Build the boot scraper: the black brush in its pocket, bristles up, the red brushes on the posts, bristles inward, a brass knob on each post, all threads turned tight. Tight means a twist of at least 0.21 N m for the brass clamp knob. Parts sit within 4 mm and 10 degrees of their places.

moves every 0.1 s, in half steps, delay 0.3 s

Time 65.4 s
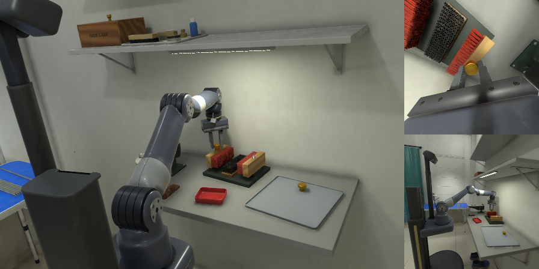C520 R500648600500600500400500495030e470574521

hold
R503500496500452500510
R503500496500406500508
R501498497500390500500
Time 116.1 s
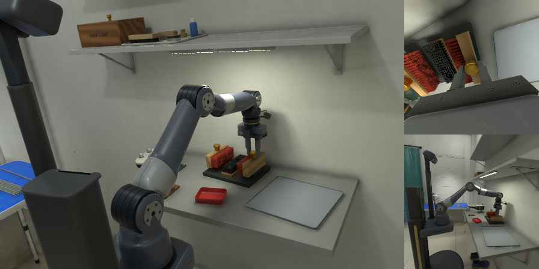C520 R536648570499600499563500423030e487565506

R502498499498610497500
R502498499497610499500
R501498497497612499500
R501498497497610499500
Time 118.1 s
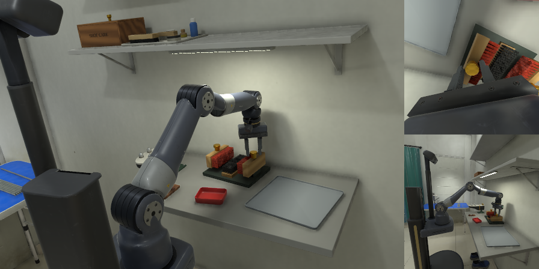C520 R536648570499600500402499478038e487565506

R499498498500388500500
R499500498500390500500
R499498498500392500500
R499498498500390500500
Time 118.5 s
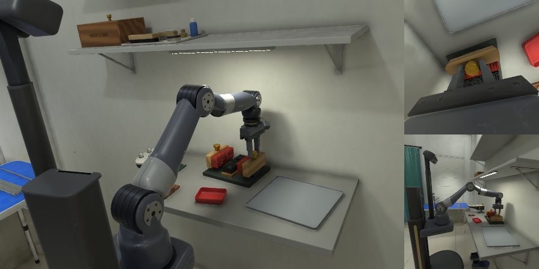C520 R536648570500600499451499413038e487565506

R499498498500390500500
R499498498500388500500
R499498498500388500500
R499498498500390500500
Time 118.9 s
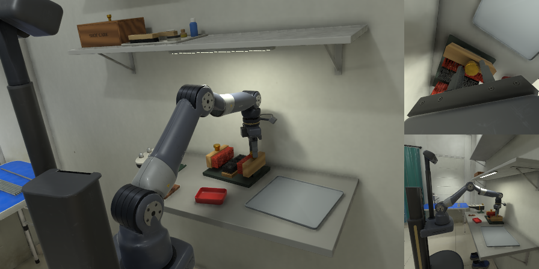C520 R536648570500600499531499405038e487565506

R499498498500390500500
R499498498500392500500
R499498498500390500500
R501498497500390500500
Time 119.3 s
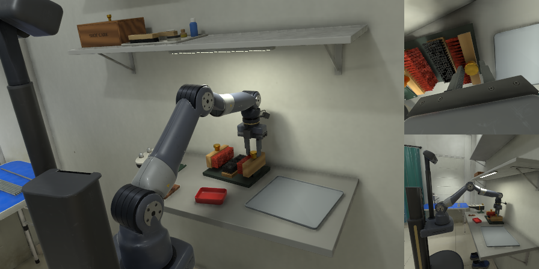C520 R536648570500600499592499460038e486565506

R501498497500390500500
R499498498500390500500
R499498498500388500500
R499500498500390500500
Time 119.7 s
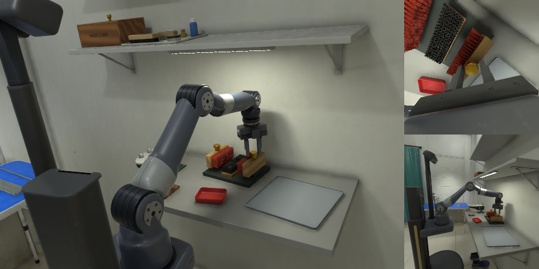C520 R536648570500600500591500541038e486565505

R499500498500392500500
R499498498500390500500
R499498498500390500500
R499498498500388500500
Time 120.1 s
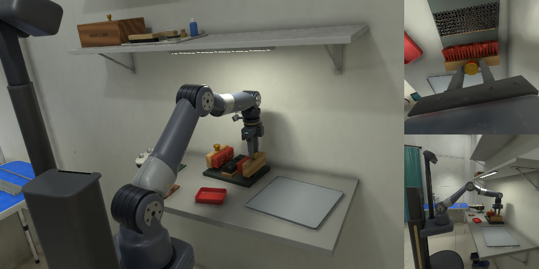C520 R536648570500600500531500595038e487565506

R499498498500396500500
R499498498500434500500
hold
hold
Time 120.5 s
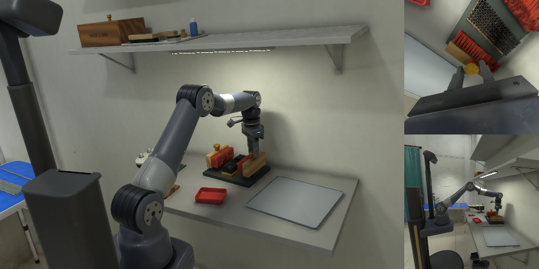C520 R536648570500600500451500587038e487565506

hold
R499498498500546500462
R499498498500592500500
R499498498500610500500
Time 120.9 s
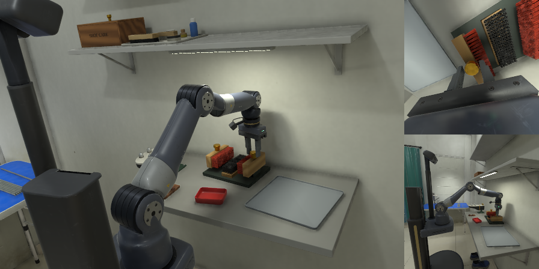C520 R536648570500600500435500576038e487565506

R499500498500612500500
R499500498500610500500
R499500498500610500500
R499500498499610498500
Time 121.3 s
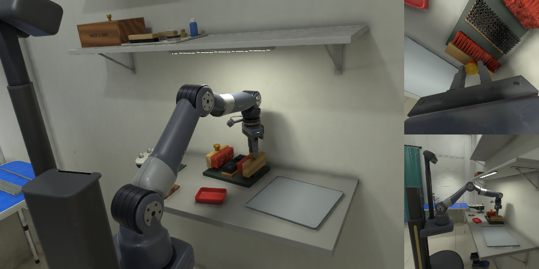C520 R536648570500600500495500600030e487565506

R501500497499610498500
R499500498500612500500
R501500497500612500500
R499500498500610500500
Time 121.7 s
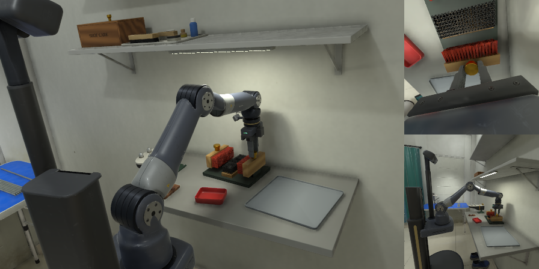C520 R536648570500600500570500571030e486565506

R499500498499610498500
R499500498499610498500
R499500498499612498500
R501500497499612498500
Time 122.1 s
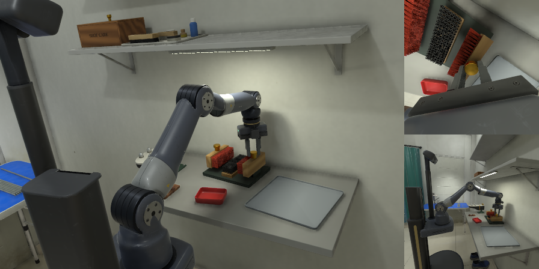C520 R536648570500600500600500496030e487565506

R501500497499610498500
R501500497499608498500
R501500497499610498500
R501500497499610498500
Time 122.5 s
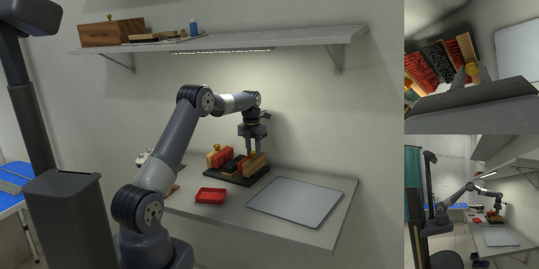C520 R536648570500600500563500422030e487565506

R499500498499610498500
R499500498497612499500
R499500498498610501500
R501500497498610501500
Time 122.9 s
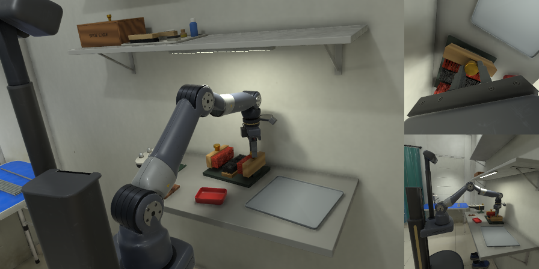C520 R536648570500600500485500401030e487565506

R501500497498610501500
R501500497498612501500
R499500498498612501500
R499500498498612501500
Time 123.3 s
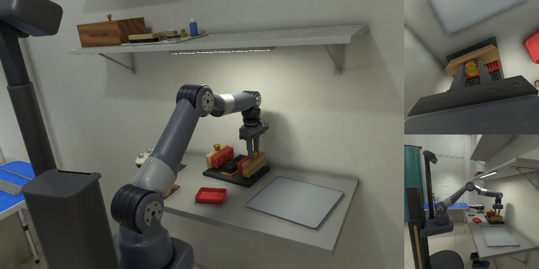C520 R536648570500600500417500444030e487565505

R499500498498602501500
R499500498500564500500
R499500498500522500500
hold
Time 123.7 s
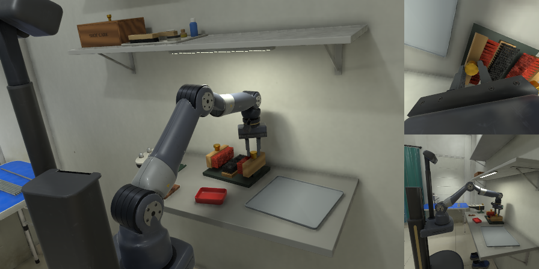C520 R536648570500600500403500524030e487565506

hold
R499500498500454500510
R499500498500410500508
R501498497500392500500
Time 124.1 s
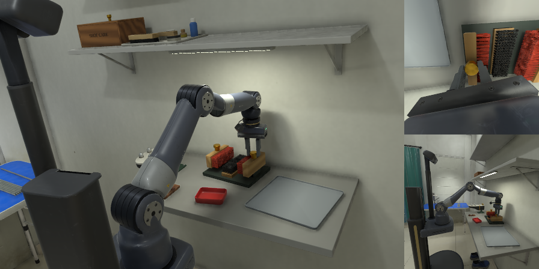C520 R536648570500600500409500542030e487565506

R501496497500390500500
R499498498500390500500
R499498498500392500500
R499498498501392502500
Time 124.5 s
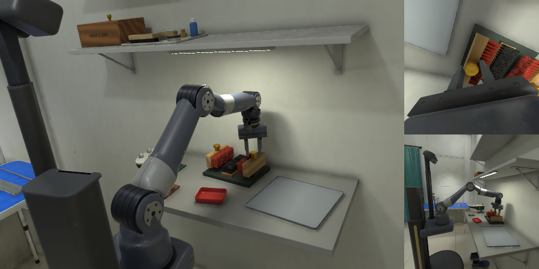C520 R536648570500600500402500480038e487565506

R499498498501392502500
R499498498500392500500
R499498498500392500500
R499498498500392500500
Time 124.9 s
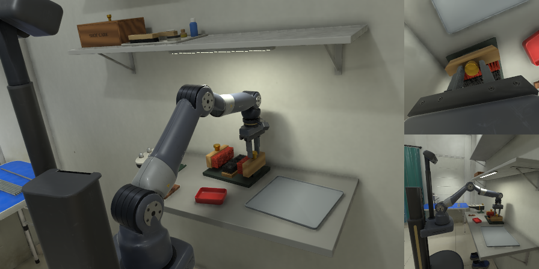C520 R536648570500600500447499415038e487565506

R501500497500392500500
R499500498500390500500
R499498498500392500500
R499498498500392500500
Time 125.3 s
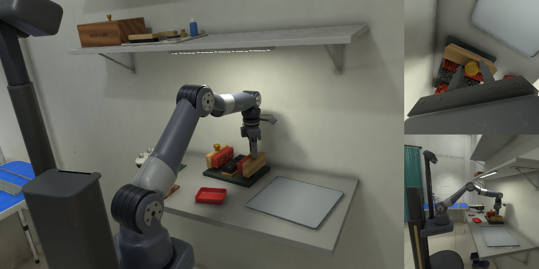C520 R536648570500600499526499404038e487565506

R499498498500394500500
R499498498500392500500
R499498498500400500500
R499498498500438500500
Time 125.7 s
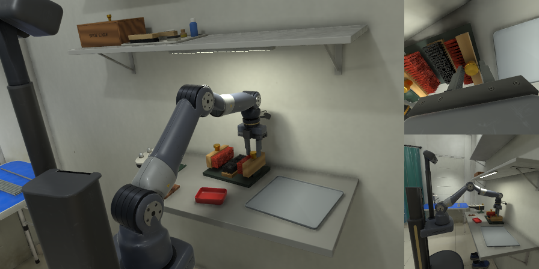C520 R536648570500600499589500454038e487565506

R501498497500478500500
hold
R499498498
R499498498500508500462
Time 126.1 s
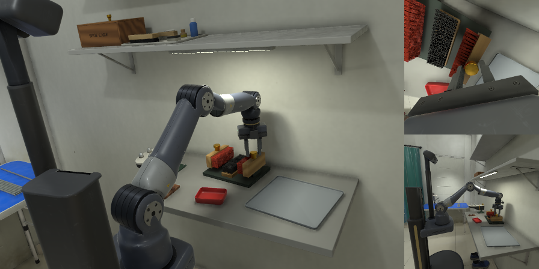C520 R536648570500600499599500510038e487565506

R499498498500546500500
R499500498500586500500
R500500500502604499500
R500500500502608499500
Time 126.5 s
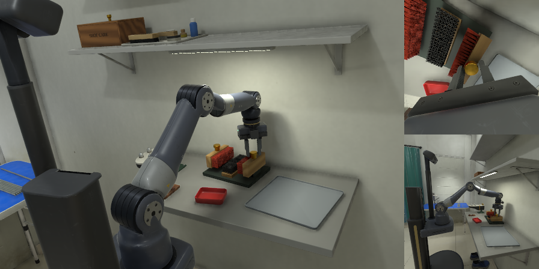C520 R536648570500600499600500504031e487565506

R502500499500610500500
R501500497499608498500
R501500497499608498500
R501500497499608498500
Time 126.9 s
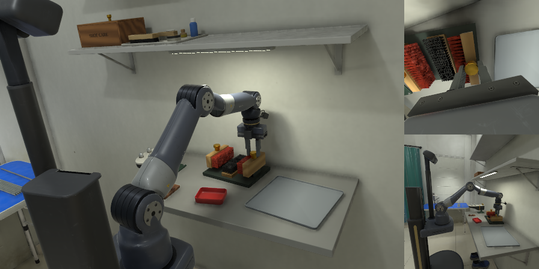C520 R536648570500600499574500432030e487565506

R501500497499608498500
R501500497499608498500
R499498498500500500500
hold
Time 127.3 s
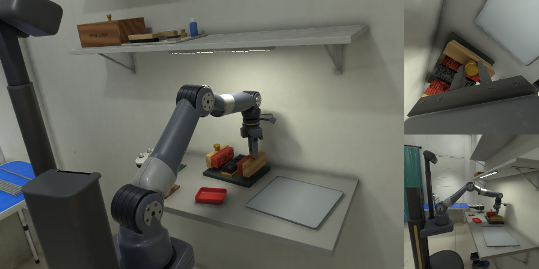C520 R536648570500600500501500400030e487565506

hold
hold
hold
hold
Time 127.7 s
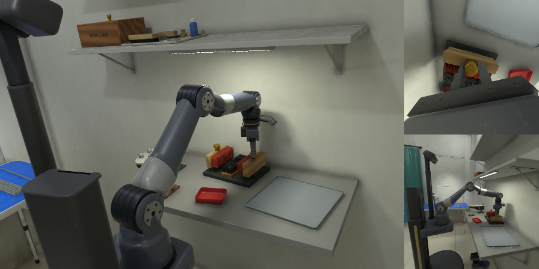C520 R536648570500600499490499400030e487565506

R499498498500506500500
R499498498500514500500
R499498498500520500500
R499498498500520500500
R499498498500514500500
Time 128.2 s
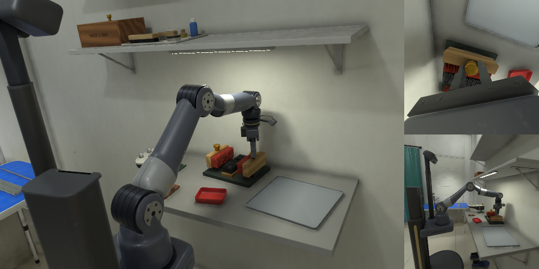C520 R536648570500600500487499401030e487565506

hold
hold
R499498498500504500520
hold
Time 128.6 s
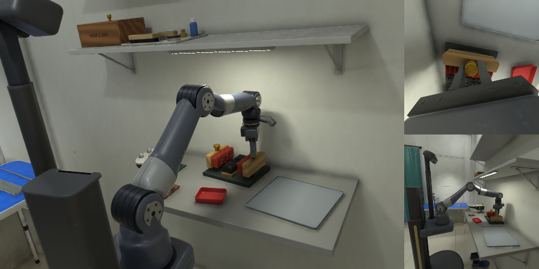C520 R536648570500600499480499402030e487565506

hold
hold
hold
hold
R499484498
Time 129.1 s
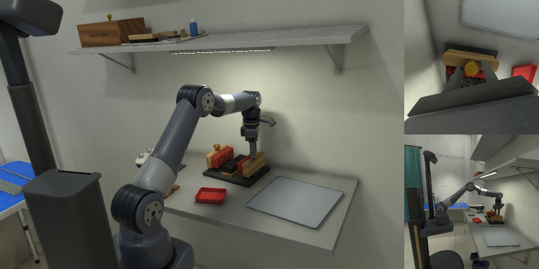C520 R536648570500600499478499402050e487565506

R498468497
R496450493
R494440490
R486440478
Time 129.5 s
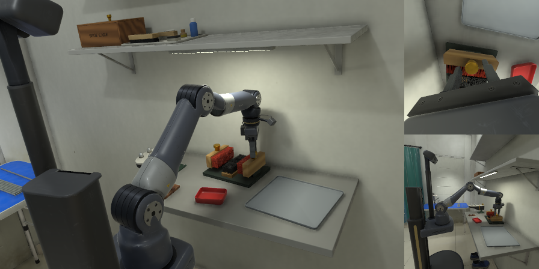C520 R536645570500600499478499402050e486564505

R476450470
R475466468
R482482476
R490492487
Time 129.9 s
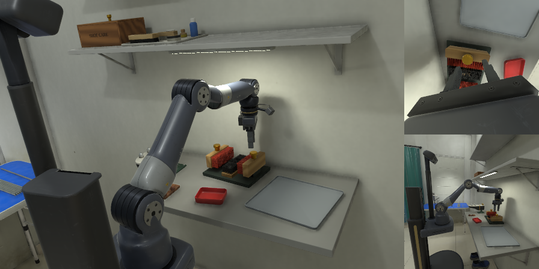C520 R533633566500600500478500402050e483557500

R497498495
hold
hold
hold
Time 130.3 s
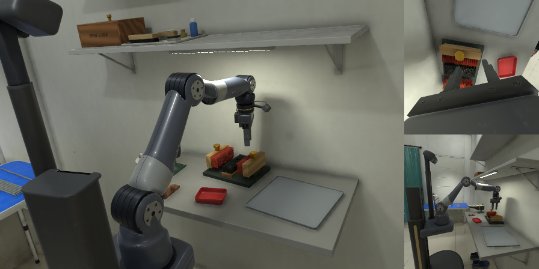C520 R531631563500600499478499402050e480554497

hold
hold
hold
hold
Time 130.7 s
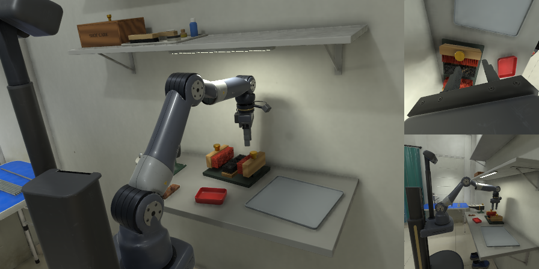C520 R531631563500600499478499402050e481554498

hold
hold
hold
hold
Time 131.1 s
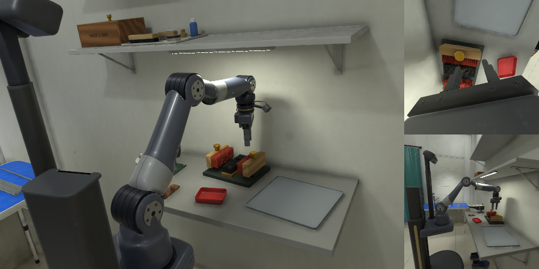C520 R531631563500600499478499402050e481554498

done
